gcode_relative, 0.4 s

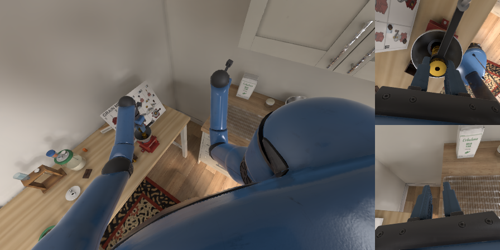R 564 -538 414, 49 -59 -64, -76 -65 0, 23. L 653 -25 210, 0 0 -100, -75 -66 0, 30. Base. Camera 110 -63 893, 51 -28 -82, -49 -87 -1

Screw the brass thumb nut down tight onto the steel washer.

T2 G91 G1 X0.9 Y-0.3 Z-1.3 A0.0 B0.0 C-38.2 S0.0
